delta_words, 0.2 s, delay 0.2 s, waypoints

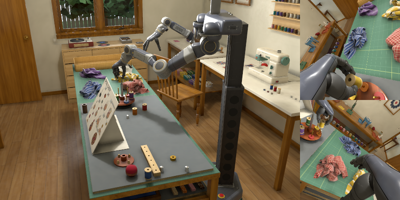R 12 523 2206, 0 100 0, -98 0 -19, 96, tips 15 -12 123, 21 106 124, 4 106 125, -13 107 122, -28 104 102. L -217 641 1918, 0 100 0, 83 0 -55, 24, tips 15 -25 124, 25 -63 126, 6 -65 125, -10 -42 57, -22 -41 52. Base. Camera 841, -1 39 92, 100 2 0

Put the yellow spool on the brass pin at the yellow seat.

R right 0 L left 41 up 21 near 26 ccw 5 close 15t502484497i498509497m500507497r499499499l501501500 B501500500
